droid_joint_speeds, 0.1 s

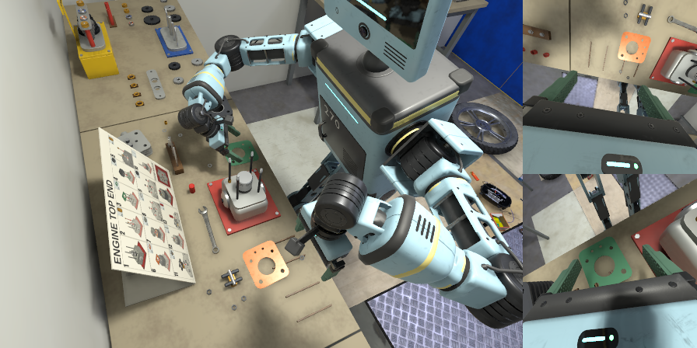R joints 91 39 -85 92 -64 100 -108, 376 -174 78, -66 18 -73, 28 96 -3, 110. L joints 134 66 -94 116 -72 102 -128, 397 330 288, 0 0 -100, 0 -100 0, 110. Torso joints 465. Base. Camera 653 505 920, -30 -51 -81, -91 39 8

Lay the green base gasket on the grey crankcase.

[0.21, -0.26, -0.53, -0.29, -0.04, 0.14, -0.80, 0.00, 0.01, 0.00, 0.00, 0.00, 0.00, 0.01, 0.00, 0.00, -0.002, 0.000, 0.000, 0.00]
